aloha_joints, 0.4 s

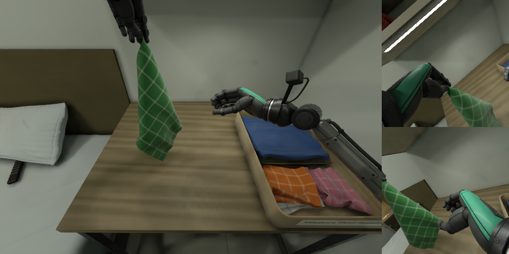R joints 34 48 -23 116 76 -37 55, 539 -77 1040, 6 93 -36, 99 -2 12, 35, tips 15 22 125, 21 72 125, 4 72 126, -12 72 122, -28 75 109. L joints 100 45 -54 109 61 -83 44, 559 116 1214, 35 -12 -93, -90 22 -37, 0, tips 13 -47 123, 22 -52 126, 4 -52 126, -13 -47 122, -27 -49 109. Torso joints 225. Base. Head 0 32. Camera 154 0 1284, 76 0 -65, 0 -100 0
[1.745, 0.791, -0.940, 1.894, 1.072, -1.441, 0.760, 0.00, 0.013, -0.047, 0.123, 0.022, -0.052, 0.126, 0.004, -0.052, 0.126, -0.013, -0.047, 0.122, -0.027, -0.049, 0.109, 0.601, 0.837, -0.402, 2.031, 1.323, -0.651, 0.965, 0.37, 0.015, 0.022, 0.125, 0.021, 0.072, 0.125, 0.004, 0.072, 0.126, -0.012, 0.072, 0.122, -0.028, 0.075, 0.109, 0.225, 0.000, 0.000, 0.000, 0.000, 0.559]

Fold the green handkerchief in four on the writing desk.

[1.746, 0.791, -0.940, 1.894, 1.071, -1.442, 0.760, 0.00, 0.020, -0.079, 0.103, 0.019, -0.029, 0.115, 0.005, -0.041, 0.120, -0.013, -0.047, 0.122, -0.027, -0.049, 0.109, 0.448, 0.780, -0.384, 1.999, 1.365, -0.510, 0.988, 0.37, 0.015, 0.021, 0.125, 0.021, 0.071, 0.125, 0.004, 0.072, 0.126, -0.012, 0.072, 0.122, -0.028, 0.074, 0.109, 0.225, 0.000, 0.000, 0.000, 0.000, 0.560]
